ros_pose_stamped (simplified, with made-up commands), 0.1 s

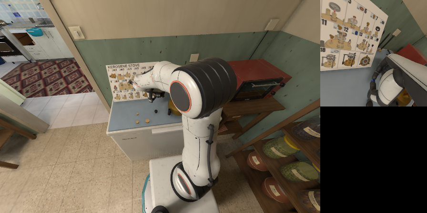R 608 105 92, -1 0 -100, 75 -67 -1, 0, tips 24 49 155, 26 78 157, 9 63 92, -14 60 82, -31 59 74. Base. Head -8 50. Camera 18 146 708, 64 -9 -77, -14 -99 0
pose: {position: {x: 0.6078, y: 0.1045, z: 0.0924}, orientation: {x: -0.913, y: -0.409, z: 0.003, w: 0.002}}
gripper: {position: 0.0004}
thumb: {thumb_x: 0.0243, thumb_y: 0.0487, thumb_z: 0.1547}
index: {index_x: 0.0263, index_y: 0.0779, index_z: 0.1571}
middle: {middle_x: 0.0090, middle_y: 0.0630, middle_z: 0.0916}
ring: {ring_x: -0.0141, ring_y: 0.0596, ring_z: 0.0818}
little: {little_x: -0.0306, little_y: 0.0585, little_z: 0.0743}
base: {forward: 0.0000, left: 0.0000, turn_left: 0.000}
head: {pan: -0.141, tilt: 0.872}

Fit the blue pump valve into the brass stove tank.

pose: {position: {x: 0.6058, y: 0.0666, z: 0.1261}, orientation: {x: -0.878, y: -0.478, z: 0.003, w: 0.001}}
gripper: {position: 0.0000}
thumb: {thumb_x: 0.0253, thumb_y: 0.0523, thumb_z: 0.1529}
index: {index_x: 0.0271, index_y: 0.0747, index_z: 0.1548}
middle: {middle_x: 0.0089, middle_y: 0.0624, middle_z: 0.0923}
ring: {ring_x: -0.0146, ring_y: 0.0597, ring_z: 0.0823}
little: {little_x: -0.0298, little_y: 0.0580, little_z: 0.0746}
base: {forward: 0.0000, left: 0.0002, turn_left: 0.000}
